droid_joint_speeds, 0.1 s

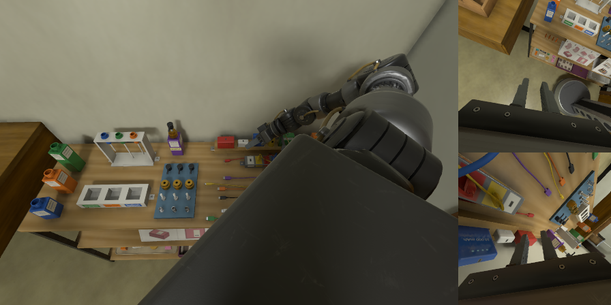R joints 15 80 -65 87 -5 21 -88, 405 -527 129, 52 47 -71, -19 88 44, 25. L joints 76 89 -77 105 -61 11 71, 454 534 357, 40 -30 -87, -60 -80 0, 25. Torso joints 906. Base. Head -48 53. Camera 100 -55 813, 40 -45 -80, -74 -67 0

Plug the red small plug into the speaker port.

[0.15, -0.27, -0.15, -0.25, 0.11, 0.08, -1.51, 0.77, 0.00, 0.00, 0.00, 0.00, 0.00, 0.00, 0.00, 0.78, 0.000, 0.000, 0.000, 0.00, 0.00, 0.00]
